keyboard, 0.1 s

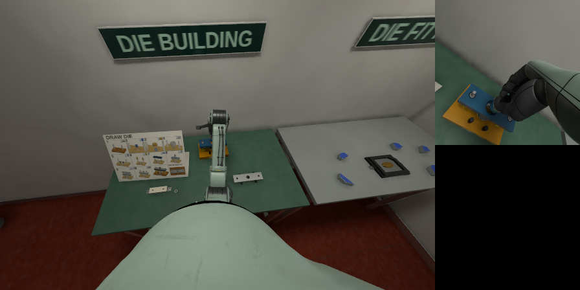R -27 661 604, 1 100 -1, -14 1 99, 9, tips 20 40 148, 32 69 150, 8 68 149, -14 52 67. Base. Head -6 52. Camera 846, 0 79 61, 100 0 0

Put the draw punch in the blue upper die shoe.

> a1 x9 middle 0 -1 0
